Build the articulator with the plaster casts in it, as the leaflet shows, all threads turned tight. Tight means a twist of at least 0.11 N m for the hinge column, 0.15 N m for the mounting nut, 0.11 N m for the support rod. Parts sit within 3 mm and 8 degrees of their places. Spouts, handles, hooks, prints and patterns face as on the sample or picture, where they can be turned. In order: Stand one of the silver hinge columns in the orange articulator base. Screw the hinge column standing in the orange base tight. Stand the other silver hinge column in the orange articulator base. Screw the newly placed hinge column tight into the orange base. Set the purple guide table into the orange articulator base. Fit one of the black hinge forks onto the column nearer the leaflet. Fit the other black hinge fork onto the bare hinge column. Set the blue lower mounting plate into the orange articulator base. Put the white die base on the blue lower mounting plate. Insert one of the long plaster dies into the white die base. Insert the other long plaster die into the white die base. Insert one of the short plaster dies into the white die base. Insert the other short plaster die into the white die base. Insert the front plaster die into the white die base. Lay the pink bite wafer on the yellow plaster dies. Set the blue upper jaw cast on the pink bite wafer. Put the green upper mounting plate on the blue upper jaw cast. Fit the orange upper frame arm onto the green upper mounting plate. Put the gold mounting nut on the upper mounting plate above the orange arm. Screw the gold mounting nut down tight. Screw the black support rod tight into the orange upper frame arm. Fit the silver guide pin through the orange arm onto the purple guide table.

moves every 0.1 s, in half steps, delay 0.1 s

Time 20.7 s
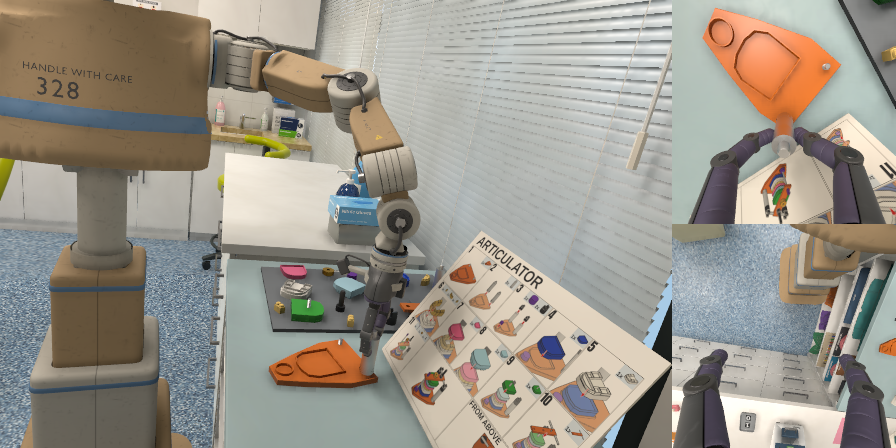C517 R362520419500600500594500533126t500426646i500574647e308451425 L532608433499600499540501592018t500518645i500483646e510510477

L496496503500626498500
L496498503500626498500e491508489
L495496505500626500500
L495496505500624500500e493510491
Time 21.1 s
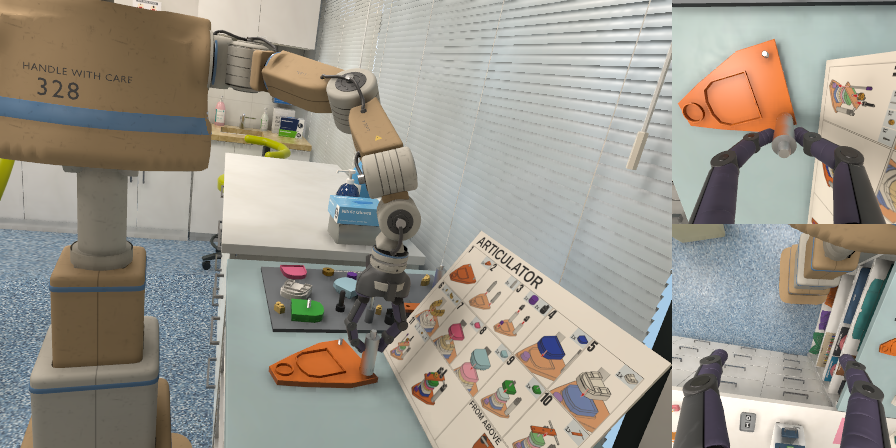C517 R362520419500600500594500533126t500426646i500574647e308451425 L532608433499600500599501517018t500518645i500483646e510510476

L496498503500628500500
L496498503500628500500e489508488
L496496503500626498500e491508495
L496498503498626498500
